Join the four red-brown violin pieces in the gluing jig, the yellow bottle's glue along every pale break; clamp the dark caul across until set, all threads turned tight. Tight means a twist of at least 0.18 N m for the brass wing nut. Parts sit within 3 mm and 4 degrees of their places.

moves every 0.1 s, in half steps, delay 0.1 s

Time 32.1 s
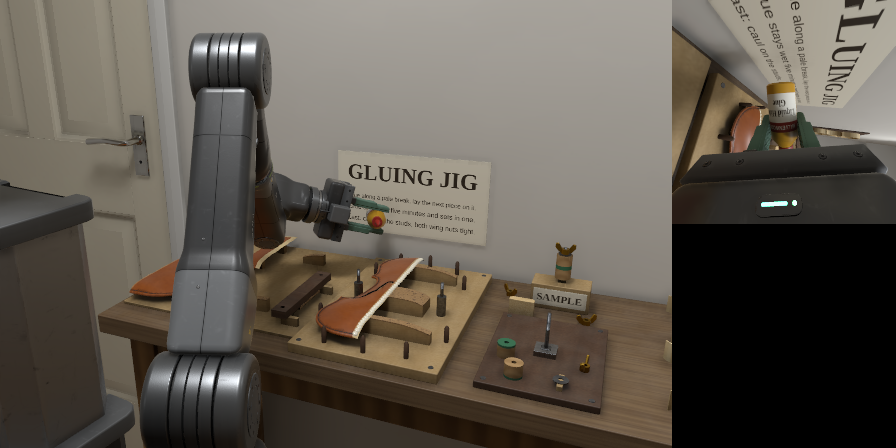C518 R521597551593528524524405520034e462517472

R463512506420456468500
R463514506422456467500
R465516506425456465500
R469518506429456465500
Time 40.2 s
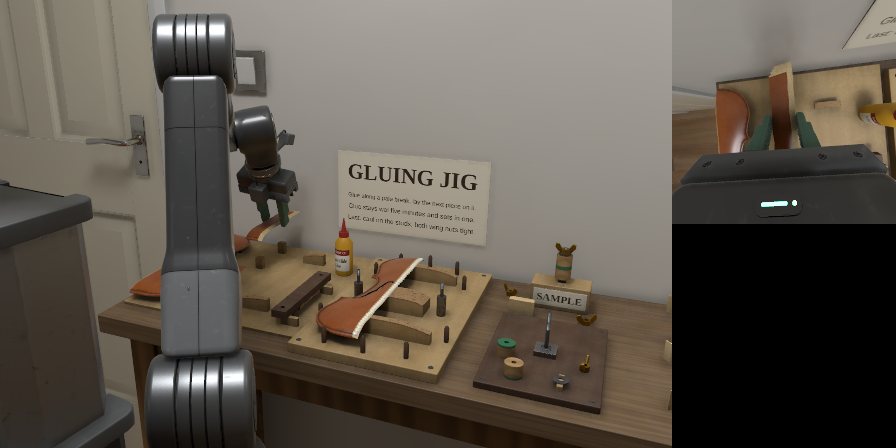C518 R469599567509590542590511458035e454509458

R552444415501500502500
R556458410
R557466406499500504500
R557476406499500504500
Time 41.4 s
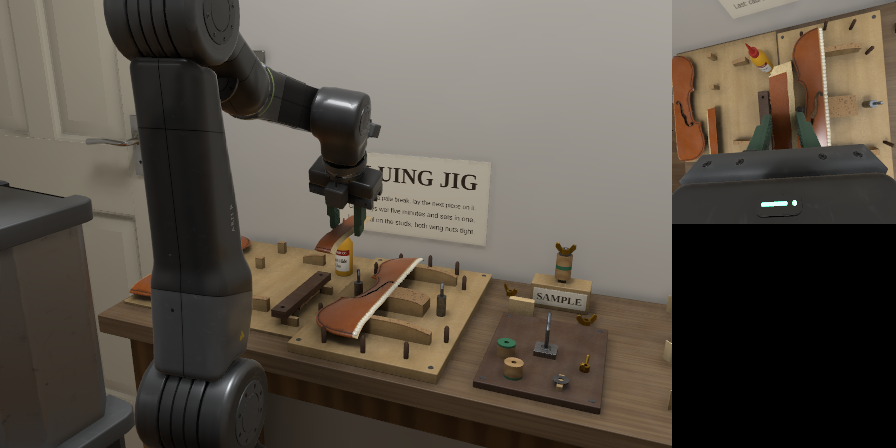C518 R504588510503590544589517458035e458498413

R553540413499502502500
R546550428499502504500
R537556444
R523558463
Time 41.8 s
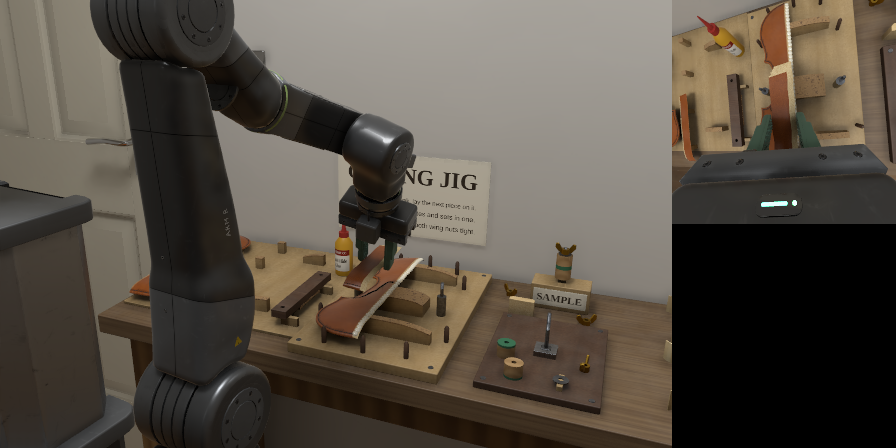C518 R515599492501589545588520458035e457498411

R512552481500500500500
R504538493
R501526498
R500512500
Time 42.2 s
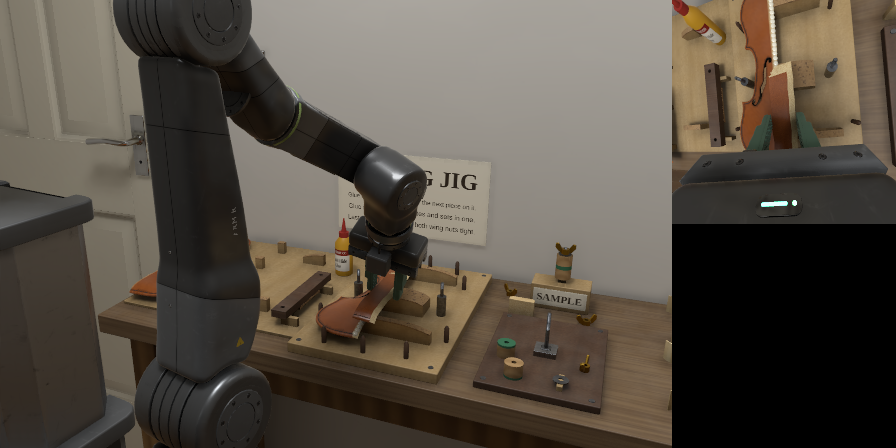C518 R516607489501589545588520458035e459498414

R500504500
hold
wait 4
R499500502
hold
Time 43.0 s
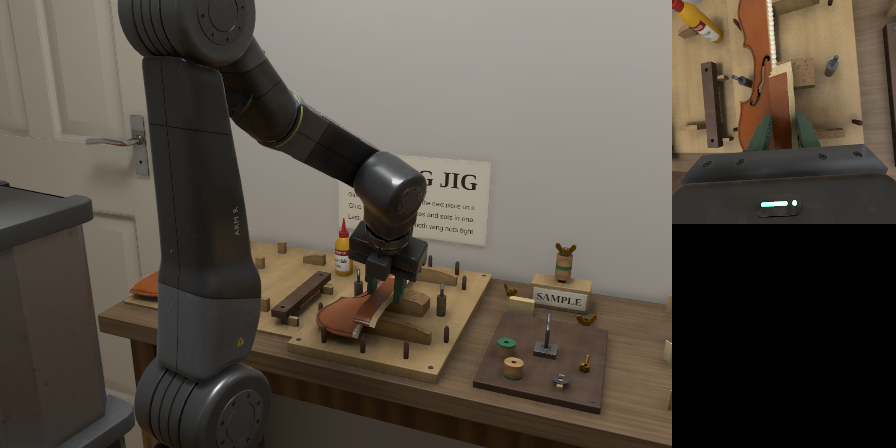C518 R517609489501589545588520458035e460498416

hold
hold
R500508500
R500516500498498499500
R500520500
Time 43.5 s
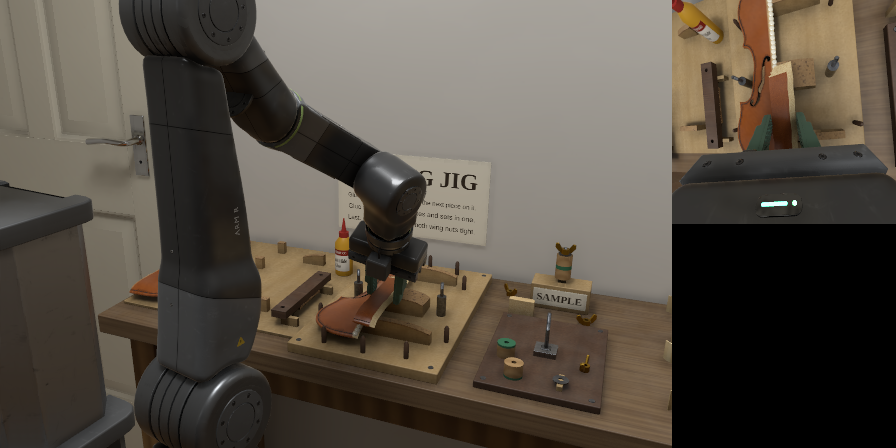C518 R517609490501589545588520458035e461498416

R498520499498500499500
R498518499
R500512500
R500506500
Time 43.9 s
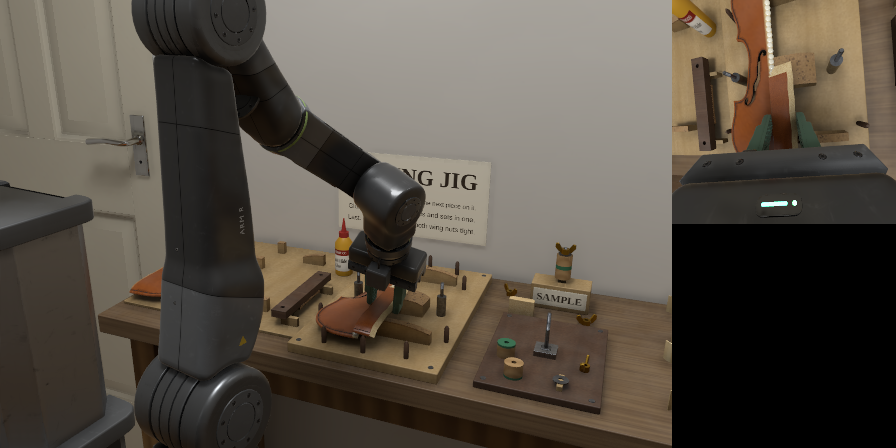C518 R516614490501590544589519458035e463498419

R500502500500500500510
R498502499500500500508
hold
hold
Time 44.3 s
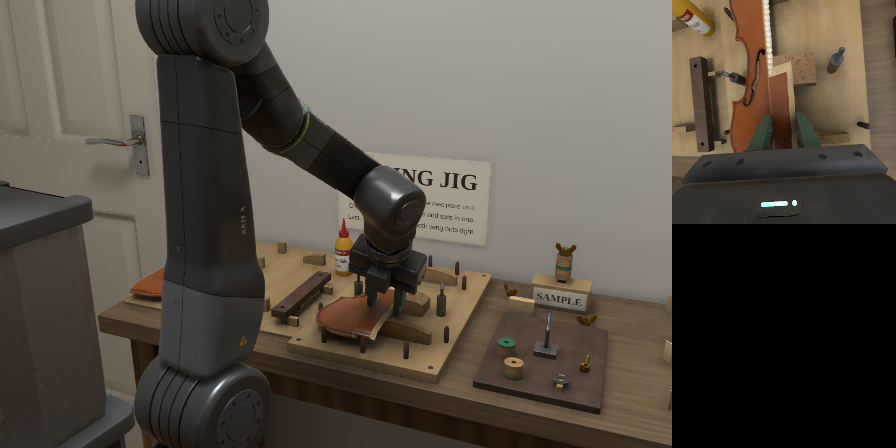C518 R517614490501590544589520458037e463498419

hold
hold
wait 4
R504480499
R507462498499498498514
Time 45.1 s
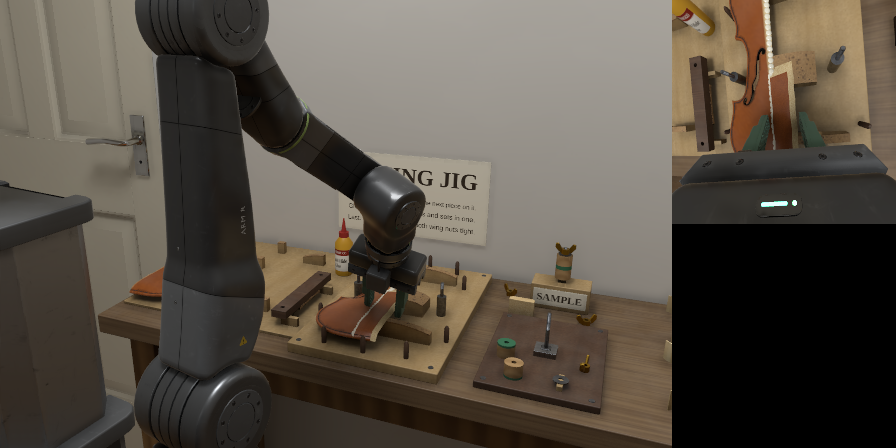C518 R516614490501590544589520458043e463498420

R504456499493488488500
R499464504484476477500
R487474517473460463500
R475482530465448450500
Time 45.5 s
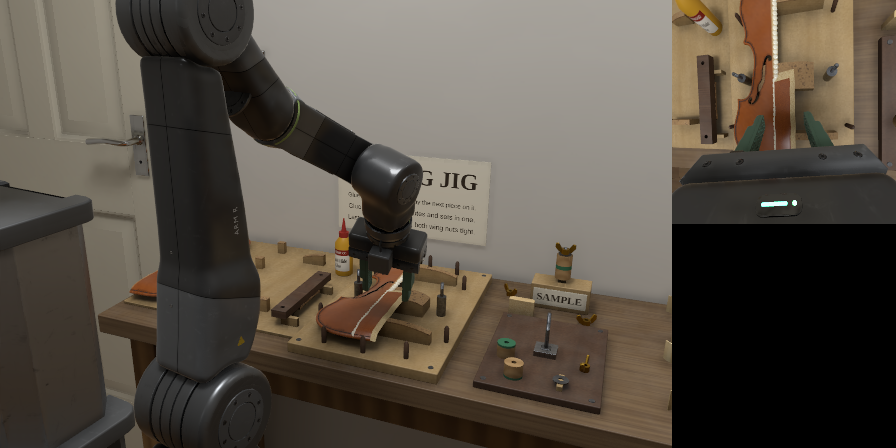C518 R517606490505592539593510465057e459498415

R465488542462442445500
R463494548462440445500
R462498551461440443500
R461500555461440443500
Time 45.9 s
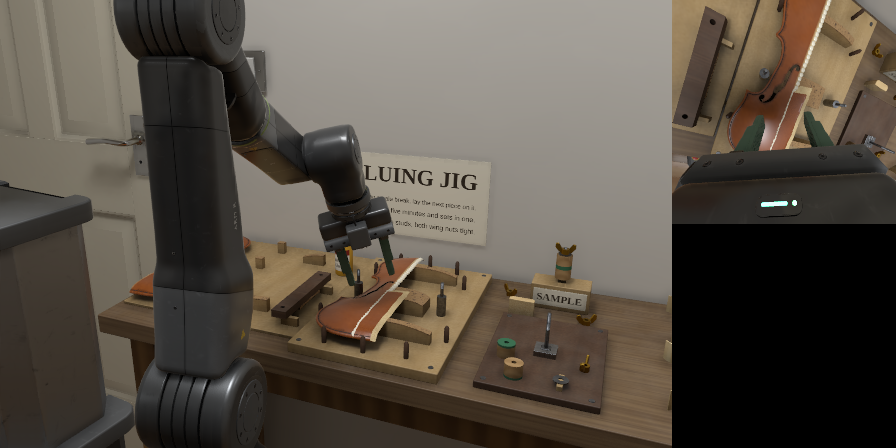C518 R511604498529594520595469508057e459498418

R460502559462440443500
R460504559462440445500
R459504563462440445500
R460504565462440443500
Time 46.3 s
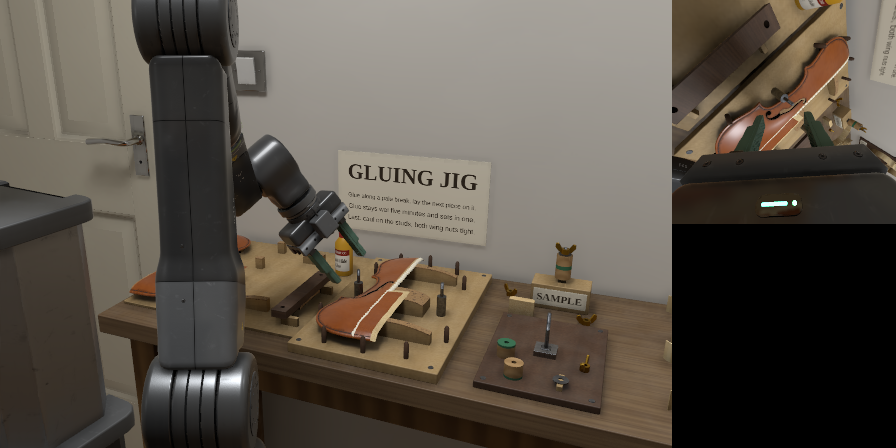C518 R502604510559579513561445558057e457500433

R461506568462440443500
R461506570460438445500
R463508570460440445500
R467508570462440445500
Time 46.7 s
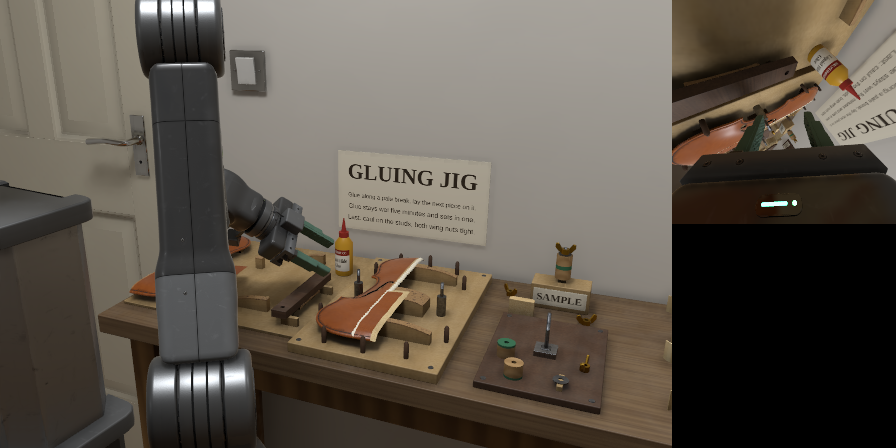C518 R492606527581552527497457590057e450507454

R476508566465444448500
R485508558469450456500
R501508548475460464500
R517508536483472474500
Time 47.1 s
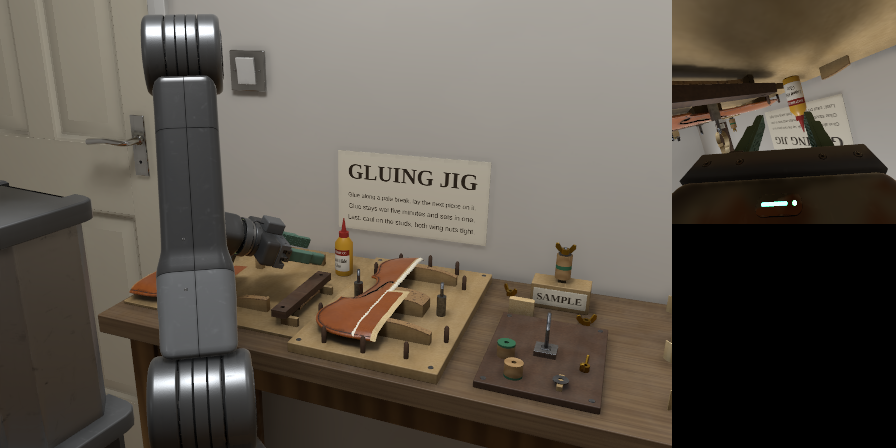C518 R487608541581532549452490587057e450513466

R522506523491484487500
R521504514
R513502506
hold
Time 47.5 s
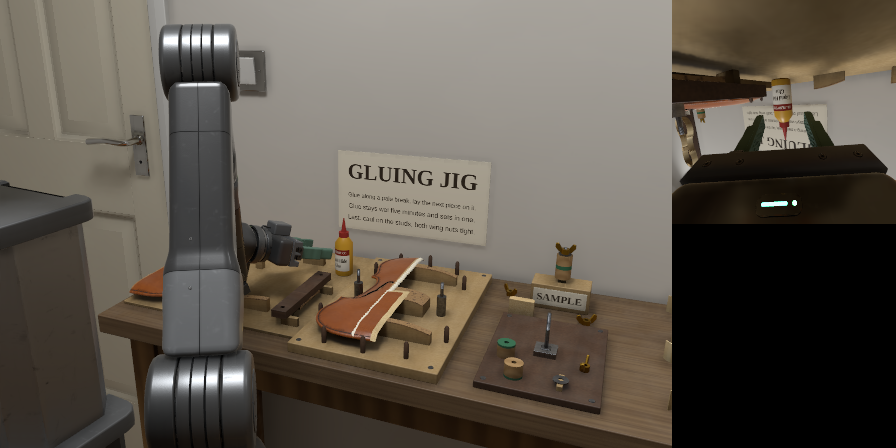C518 R491609546579528555443500582057e453515469

hold
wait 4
R501496496
hold
hold
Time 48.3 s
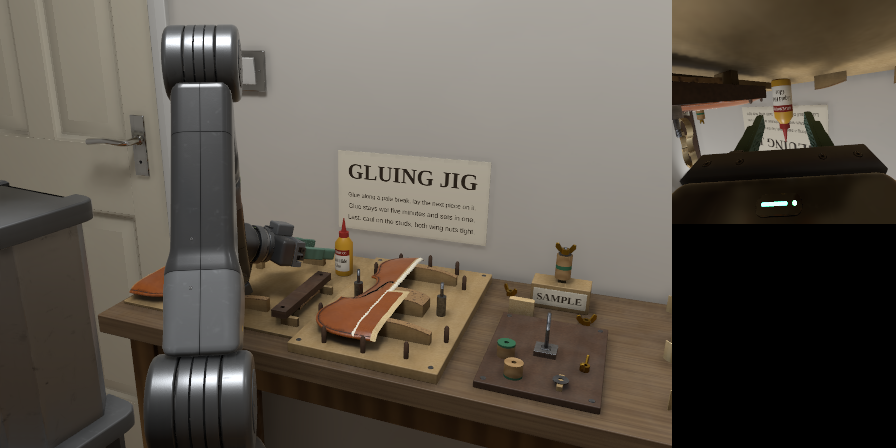C518 R491609546579528555443500582057e454514468

hold
R513502506
R525506514
R534508518
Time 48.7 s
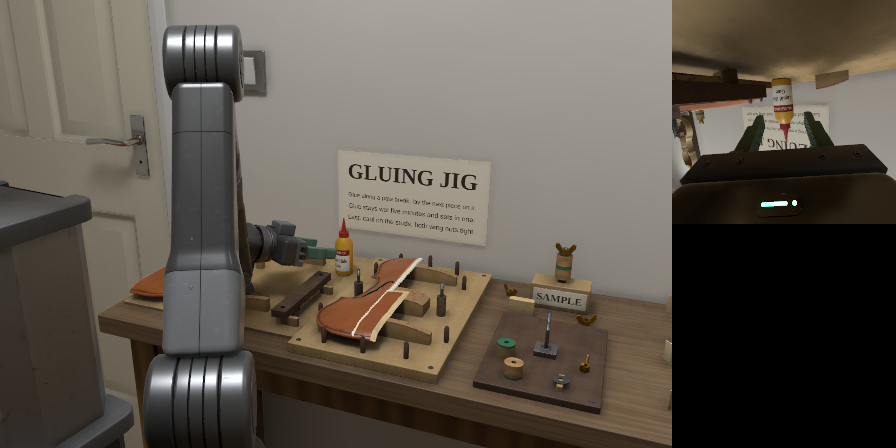C518 R494610547579528555443500582057e455515470

R534506518501500498500
R532506518
R528506519
R527506516
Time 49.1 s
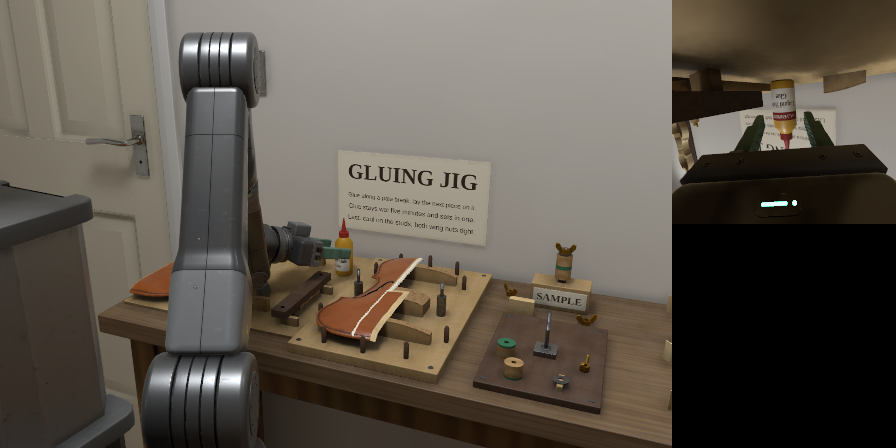C518 R500611551579527555443501582057e459517473

R525506516
R521504513
R514502508
R508500502
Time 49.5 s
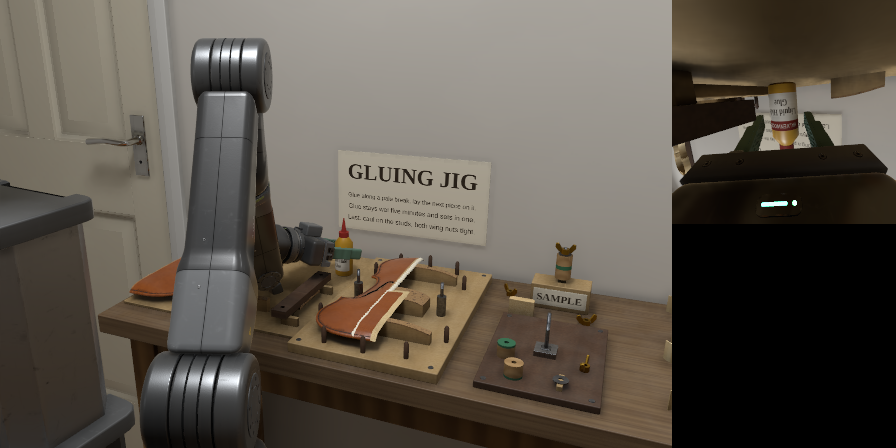C518 R505613554579527555443501582057e462519475

hold
R501498498
R501498498502502501473
hold
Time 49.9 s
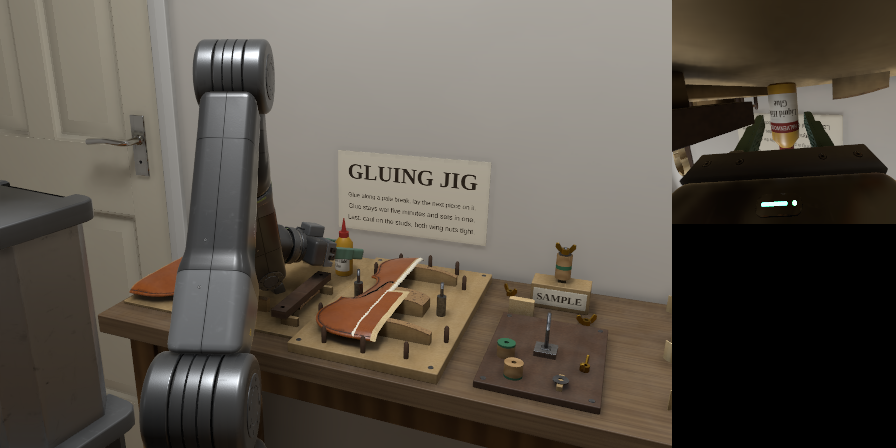C518 R506613555579527554443500582057e463520476

R499498498500500500500
hold
hold
hold
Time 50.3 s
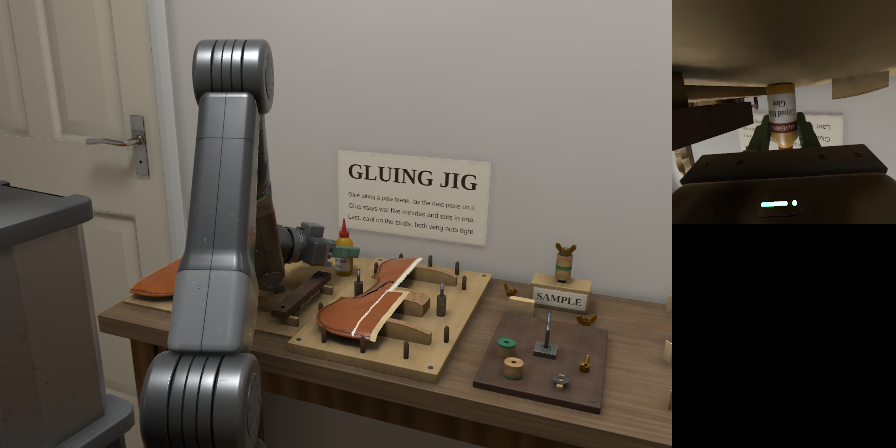C518 R506613555579527554443500582034e463519476

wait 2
R501478498
R501460496502500501500
R500454492510508507500
R503460484523516515500
R508462465540528526500
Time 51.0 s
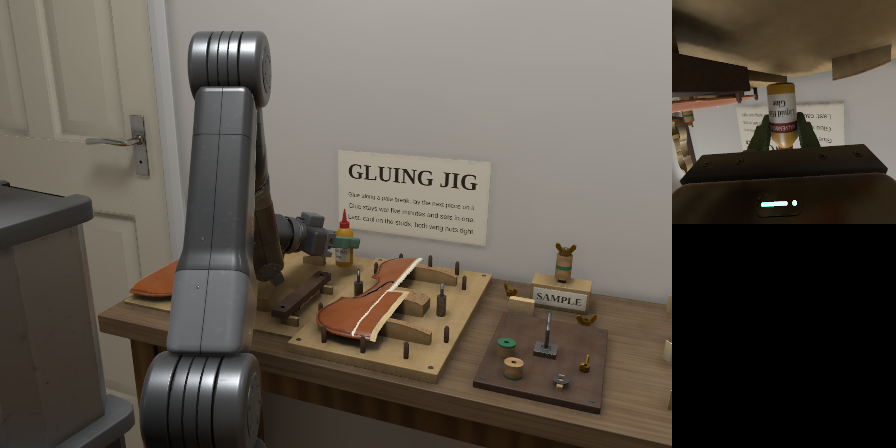C518 R506607554580527554445497584034e462516471

R515464442556538535500
R520466425566546538500
R521470414572550538500
R523476407575550535500
